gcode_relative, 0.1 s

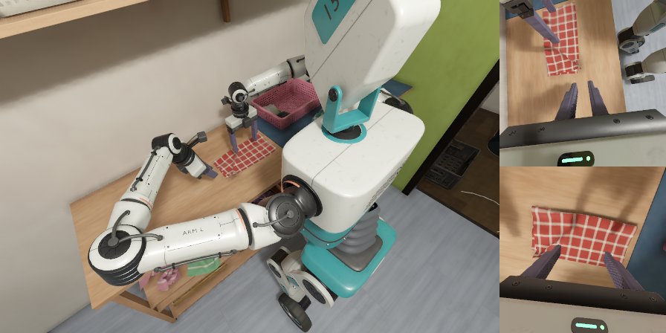R 495 -8 85, 1 -1 -100, -3 -100 1, 100. L 422 216 140, 12 -42 -90, -99 3 -15, 24. Base. Camera -118 419 773, 54 -38 -75, -66 -75 -9

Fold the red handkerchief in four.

T1 G91 G1 X0.9 Y0.9 Z-0.1 A0.0 B0.2 C-0.4 S99.6
T2 G91 G1 X0.0 Y0.4 Z-0.3
